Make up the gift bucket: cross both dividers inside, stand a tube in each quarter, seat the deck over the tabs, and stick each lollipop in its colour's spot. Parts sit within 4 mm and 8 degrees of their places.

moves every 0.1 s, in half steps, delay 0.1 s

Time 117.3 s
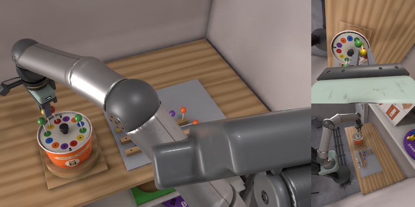C547 R422681407494600504432493573023e493605349

hold
hold
R500506500502500498500
R500512498
R498516498502500498500
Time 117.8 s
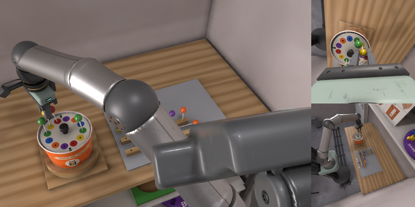C547 R421683407495600505432493573023e493606349

R500514500502500498510
R500510500500500498509
R500504500500500500500
hold
R500496500
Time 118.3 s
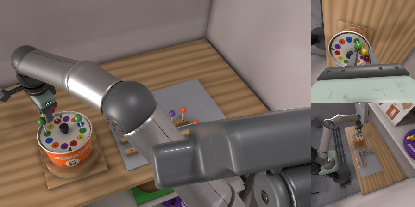C547 R421685407496600505432493573032e492606349

R502486500500498500500
R508474500500496498500
R528466499502486494500
R552468501501472490500
R576478504501458486500
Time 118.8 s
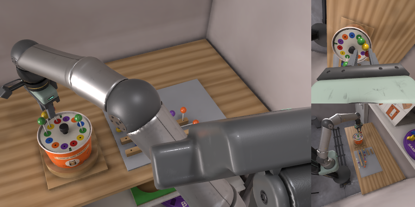C547 R428678407500600506423496564032e496602347

R590494507501448484487
R596500507499444482500
R600498507499444480500
R598498507497446478500
R598500507495446478500
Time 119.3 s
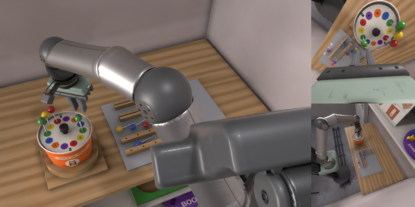C547 R454677409513599509402511518019e510593345

R597500509495446478500
R596498507493446478500
R596498507491446478500
R596500507489446479500
R598500507487446477500
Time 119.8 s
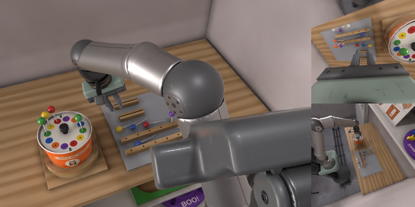C547 R481677412527595512411530466019e521587342

R596502507487446477500
R590516507485448477500
R582534506483448475500
R572556506481446473500
R564572505479446475500e481512519
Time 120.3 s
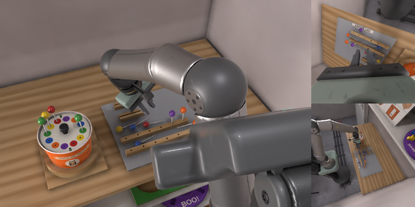C547 R505685414542590516449537423019e527585342

R560578505477450475500e475516527
R558578505475450473500
R560578505475450473500
R558578503475452475500
R558576503473454475500
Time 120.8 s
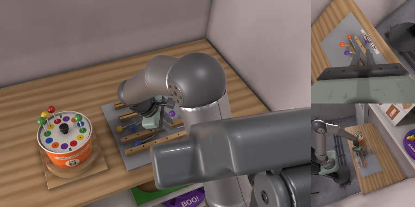C547 R522707415555582518500522402019e520591352

R558576505471456475500
R556572507477464479500
R550564507483474485500
R536544508492486490500
R520524505498494496500
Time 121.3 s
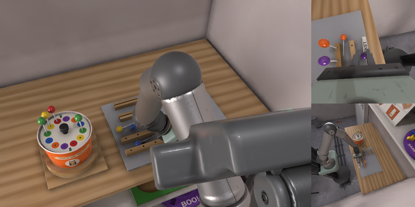C547 R536725417563575520531500405019e513601364

R508510502
hold
hold
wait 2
R504506502
R510514505
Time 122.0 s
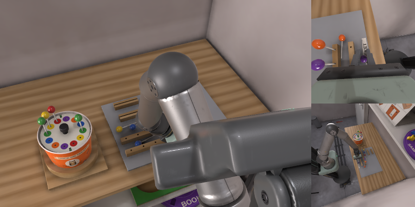C547 R538727417563575521532500405019e512602366

R514516505500498500500
R514514505500498500482
R508510502
hold
hold
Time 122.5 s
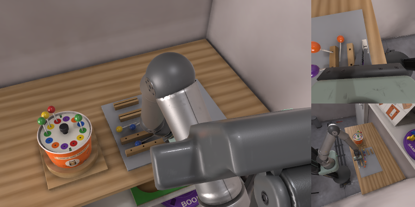C547 R540729418563575522533500405003e511604367

R500502500
R500494500
R500482500
R502462500
R498448500500500502500
R486444499498500506500
R470446498497500510500
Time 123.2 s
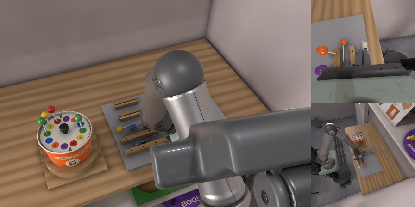C547 R540720418562576522533500406003e518596361

R440454499491500522500
R410462501488500533500
R394466499486502539500
R384468498486502543500
R382466498486500545500
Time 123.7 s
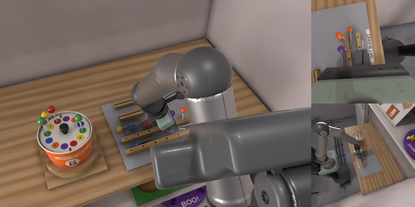C547 R521709418543589515532500405003e526591356

R382466498486500545500
R382466498486500545500
R380464498484500545500
R380464498484500545500
R380464500484500545500
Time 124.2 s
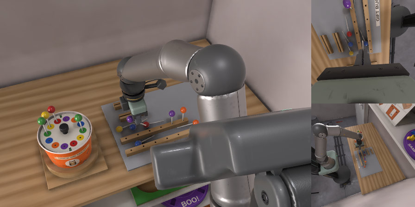C547 R485698417499600500532500405003e531590357

R382462498486500545500
R382460498486500545500
R380460498484502545500
R382462500484502543500
R390466500486500541500
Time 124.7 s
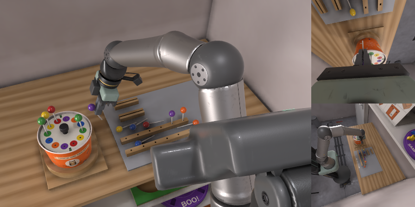C547 R456688416463592488532500405003e532593364

R402474499488500537500
R430496502491502528500
R460514500495502516500e493522526
R484520499496500508500e493514514
R494516498e496508508
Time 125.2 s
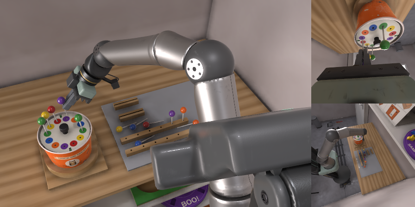C547 R433685416438576479532500405003e530601374

R500510500
hold
hold
hold
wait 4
R498502502
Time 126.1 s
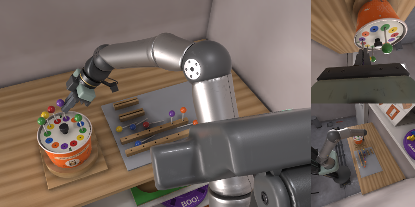C547 R433686416438575479532500405003e530601375

R498504502
R500506500
R500508498
R500510500
hold
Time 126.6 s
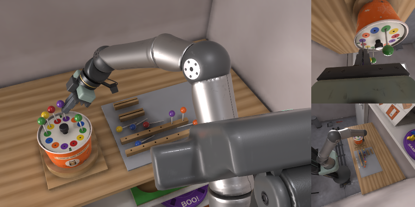C547 R432688416438575479532500405003e530602376

hold
hold
R500506500
R500512500498500498500
R500516500
R498514500498500500510
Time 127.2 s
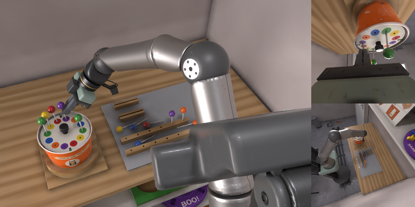C547 R432690416438576478532499405003e529603377

R500508500
hold
R500500500
R502500500
R508492504
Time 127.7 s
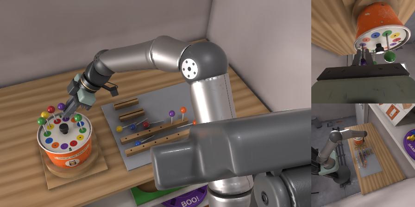C547 R432692416438575478532498405013e529604378

R520482507500500498500
R547480514502500494500
R575486522505498490500
R602498527507498484500
R616514528509498478527
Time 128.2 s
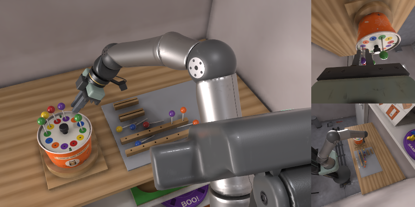C547 R445688420443579480533499405013e535599373

R620520528511498475500
R622522530511496475500
R624522530509496474500
R624522530509498474500
R622522530511496475500
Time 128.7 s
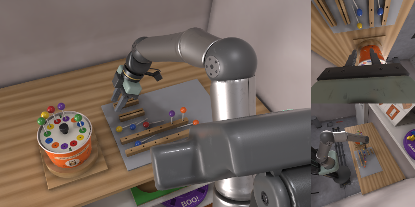C547 R479693428463592486535500406040e542594368

R622522530511496475500
R622520530509498474500
R622520530509498474500
R622520530509496474500
R618522530509496476500
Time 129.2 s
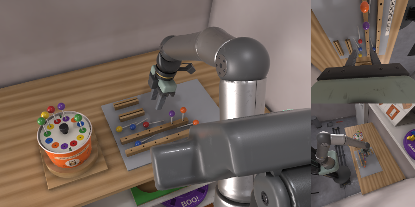C547 R513699437486599495538500407040e546593367

R595530523509498480500
R567538517505498486500
R534532508504498492500
R514524503
R502512500
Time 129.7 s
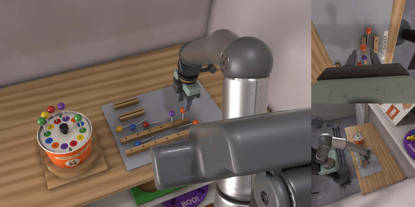C547 R532707442499600500540500408040e548595370

hold
R498500500
hold
hold
hold
R500506500
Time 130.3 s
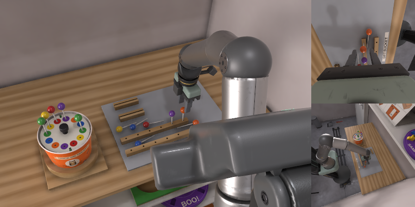C547 R532708442500600500540500408040e548596371

R500512500
R500520500
R498524500
R498522500e491508510
R500516500500500500460
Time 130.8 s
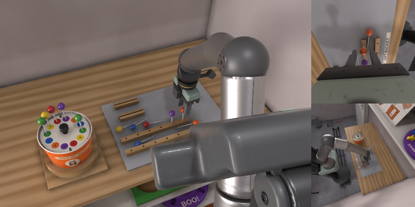C547 R532714442500600500540500408040e547597373

hold
hold
R500500500
R500498500
R498490500
R498478500
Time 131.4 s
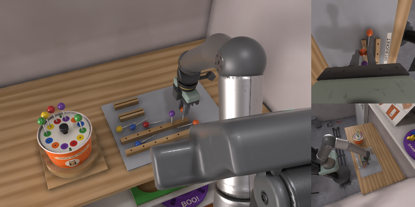C547 R532714442500600500540500408023e546598374

R498460500
R498446502
R498438502
R494436500
R482440497
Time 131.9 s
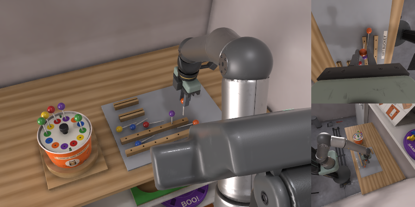C547 R532701442500600500540500408023e547594368

R464446492
R435458483
R409468475500500502500
R394474471
R390476468500500502500
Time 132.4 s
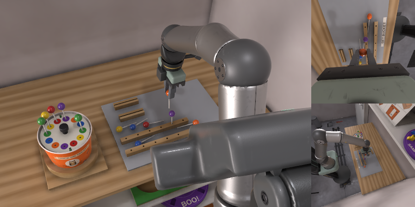C547 R512688437499600501540501408023e542590360

R388476468502500502500
R386476468502500502500
R388476468
R388476468500500502500
R388476468
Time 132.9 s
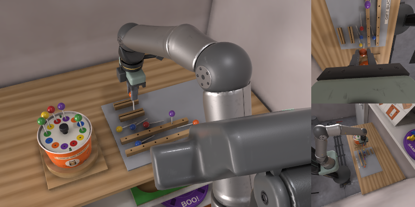C547 R481681427498600502540502408023e532590358

R388478468502500504500
R388478468
R388476468
R394482471500500502500
R404490473
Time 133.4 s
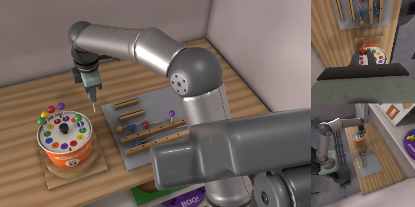C547 R453675419497600503539504408023e522594359

R431506479502500502500
R459520488
R482520495
R496514500
R502508500
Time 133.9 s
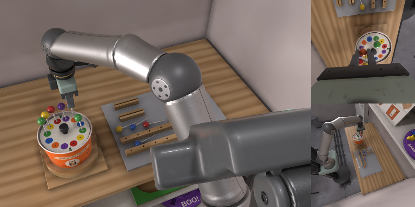C547 R439678415496600504539505408023e513599361

hold
hold
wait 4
R498502502
R496506502
R496510502
